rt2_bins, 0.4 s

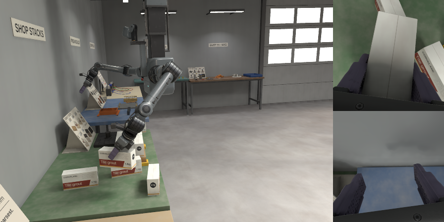R 599 -612 367, 62 1 -79, 2 -100 1, 80. L 408 675 198, 53 -33 -78, -53 -85 0, 62. Base. Camera 475 1922 688, -26 -94 -22, -96 28 -4

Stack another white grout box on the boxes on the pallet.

0 128 128 128 128 128 128 37 135 56 149 128 129 87 122 128 128 128
